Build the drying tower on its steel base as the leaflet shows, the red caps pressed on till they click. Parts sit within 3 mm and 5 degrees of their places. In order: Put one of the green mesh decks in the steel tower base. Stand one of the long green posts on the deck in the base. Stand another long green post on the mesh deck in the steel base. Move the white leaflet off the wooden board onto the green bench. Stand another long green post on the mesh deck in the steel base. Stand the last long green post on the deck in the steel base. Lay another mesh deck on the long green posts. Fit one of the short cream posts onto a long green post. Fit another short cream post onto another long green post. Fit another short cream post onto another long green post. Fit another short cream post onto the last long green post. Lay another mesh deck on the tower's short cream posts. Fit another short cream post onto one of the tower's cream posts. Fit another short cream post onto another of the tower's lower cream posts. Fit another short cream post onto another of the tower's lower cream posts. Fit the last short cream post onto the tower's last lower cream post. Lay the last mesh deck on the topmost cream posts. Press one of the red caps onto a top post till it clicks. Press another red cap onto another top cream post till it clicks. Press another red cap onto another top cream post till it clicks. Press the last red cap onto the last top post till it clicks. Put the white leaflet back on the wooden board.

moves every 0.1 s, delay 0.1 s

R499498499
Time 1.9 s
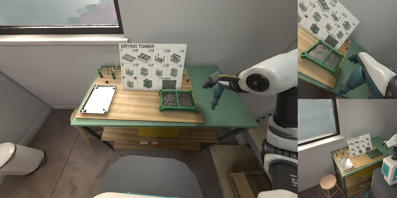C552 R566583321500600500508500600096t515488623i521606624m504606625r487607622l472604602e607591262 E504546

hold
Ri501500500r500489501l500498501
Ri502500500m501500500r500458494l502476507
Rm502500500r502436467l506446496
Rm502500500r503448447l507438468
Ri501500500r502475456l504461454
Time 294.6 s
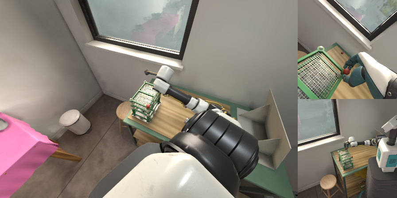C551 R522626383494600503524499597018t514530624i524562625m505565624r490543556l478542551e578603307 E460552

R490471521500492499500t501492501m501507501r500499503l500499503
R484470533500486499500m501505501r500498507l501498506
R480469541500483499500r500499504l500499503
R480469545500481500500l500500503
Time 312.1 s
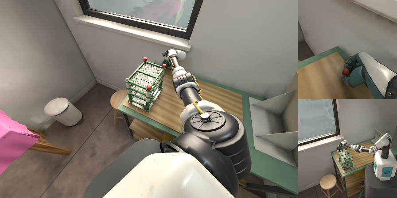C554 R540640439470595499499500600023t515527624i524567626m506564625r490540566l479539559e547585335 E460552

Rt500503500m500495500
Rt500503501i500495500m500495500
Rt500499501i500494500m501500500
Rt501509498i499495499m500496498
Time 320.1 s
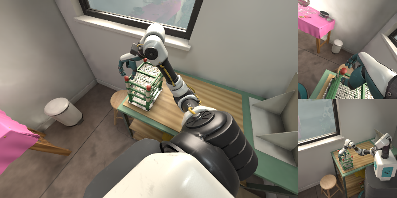C554 R477584350487598482413498549042t515519624i521575625m507577625r490540562l478540555e551600324 E460552

R499482499t500503501m499494501l501499503
R500491499t500503500i501499500
hold
Rl500501501
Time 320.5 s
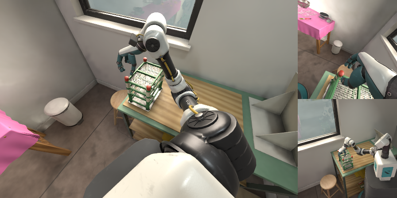C554 R477578350487598482413498549037t515521624i524573625m506573625r490540566l479538559e548597328 E460552

hold
R501498503
R505496514500499500500
R510495528500499499500
R514495541501498498500
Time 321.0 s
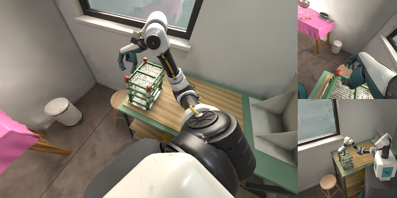C554 R479578354488598482413498549036t515522624i523572625m506573625r490540566l479539559e550595329 E460552

R516496548501497498500
R517497552502497497500
R516499553502497497500
R513501553502496496500
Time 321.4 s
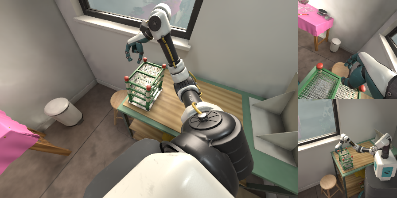C554 R486577374492598483411501545036t515522624i523572625m506573625r490540566l479539559e549589332 E460552

R510502553503495496500
R505503552503495495500
R497504549504494494500
R485504541504494494500
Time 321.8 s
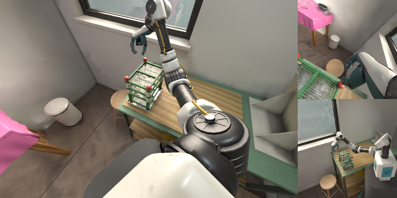C554 R490579396498599484408505539036t515522624i523572625m506573625r490540566l479539559e536581337 E460552

R473502530505493493500
R460499515505492492500
R449495502506491491500
R445492490507490492500
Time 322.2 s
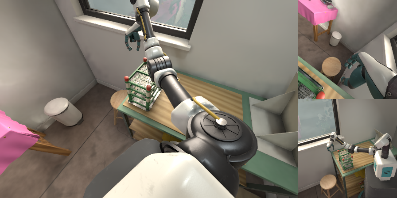C554 R479580407509599489405512530036t515522624i523572625m506573625r490540566l479539559e515567340 E460552

R447490483507490492500
R458491482506493494500
R471493485504495496500
R486495491
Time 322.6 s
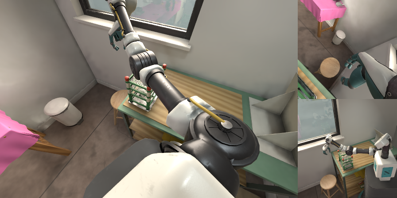C554 R461578403519598498404519520036t515522624i523572625m506573625r490540566l479539559e498560335 E460552

hold
hold
hold
hold
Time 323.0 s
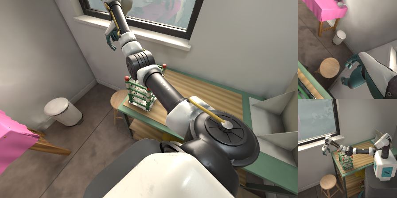C554 R458577402520598499404520519036t515522624i523572625m506573625r490540566l479539559e495559334 E460552

hold
hold
hold
R501498498
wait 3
R500496498
R500490498e501490499
R500483497e501481498
